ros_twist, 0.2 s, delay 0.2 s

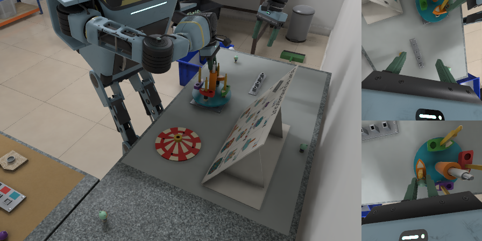R 347 173 914, 21 9 -97, 38 -92 0, 23. L 449 350 1032, -5 -24 -97, -98 20 0, 77. Base. Camera 993 -654 1549, -53 52 -66, 70 72 0

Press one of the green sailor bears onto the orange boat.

right_twist: {linear: {x: 0.002, y: -0.001, z: 0.000}, angular: {x: 0.01, y: 0.01, z: 0.01}}
right_gripper: {position: 0.033}
left_twist: {linear: {x: 0.000, y: 0.000, z: 0.000}, angular: {x: 0.00, y: 0.00, z: 0.00}}
left_gripper: {position: 0.077}
cmd_vel: {linear: {x: 0.000, y: 0.000}, angular: {z: 0.00}}
